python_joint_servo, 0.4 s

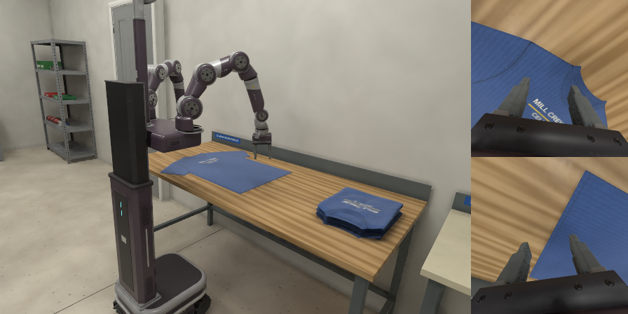R joints 29 25 31 102 16 15 -79, 401 -363 187, 15 -1 -99, -55 83 -9, 64. L joints 19 35 31 100 1 15 -71, 393 302 132, -1 -1 -100, 78 62 -1, 64. Torso joints 822. Base. Camera -765 -1225 617, 71 64 -29, 68 -73 4
right.servo_j([0.514, 0.442, 0.545, 1.776, 0.277, 0.255, -1.372])
right.gripper.move(0.064)
left.servo_j([0.332, 0.608, 0.540, 1.738, 0.014, 0.264, -1.241])
left.gripper.move(0.064)
torso.move(0.822)
base.move(0.000, 0.000, 0.000)

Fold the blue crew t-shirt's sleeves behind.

right.servo_j([0.468, 0.484, 0.647, 1.725, 0.315, 0.200, -1.643])
left.servo_j([0.343, 0.662, 0.564, 1.706, 0.027, 0.213, -1.459])
